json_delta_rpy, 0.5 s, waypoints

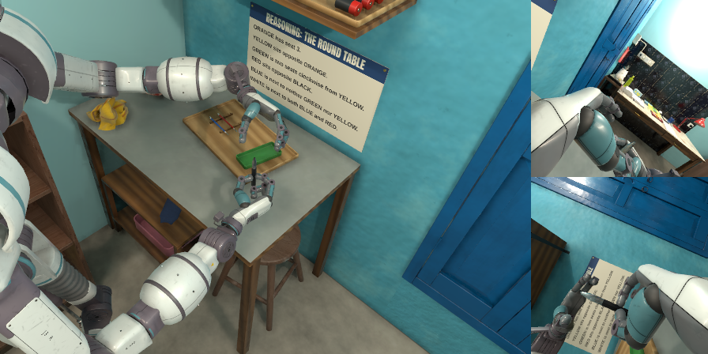R 598 212 156, 12 97 19, 99 -11 -3, 0, tips 25 43 133, 30 69 136, 8 56 79. L 617 257 259, -33 -87 -36, -93 36 0, 85, tips 21 -7 154, 34 -113 155, 9 -112 155. Base. Camera 368 -681 1110, 20 67 -72, 98 -20 8

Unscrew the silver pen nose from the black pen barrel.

{"right": {"position": {"x": -31.5, "y": -24.0, "z": -58.7}, "rotation": {"roll": -2.1, "pitch": 0.0, "yaw": -1.5}, "thumb": {"thumb_x": 2.8, "thumb_y": 13.0, "thumb_z": -6.0}, "index": {"index_x": 0.0, "index_y": -12.7, "index_z": -8.0}, "middle": {"middle_x": 0.0, "middle_y": 0.0, "middle_z": -0.1}}, "left": {"position": {"x": -33.4, "y": -43.8, "z": 5.2}, "rotation": {"roll": 41.8, "pitch": -14.5, "yaw": -29.9}, "grip": 0.43, "thumb": {"thumb_x": -0.1, "thumb_y": -16.7, "thumb_z": 0.0}, "index": {"index_x": 0.0, "index_y": 20.6, "index_z": 0.0}, "middle": {"middle_x": 0.0, "middle_y": 21.4, "middle_z": 0.1}}, "base": {"forward": -0.1, "left": 0.3, "turn_left": 0.0}}
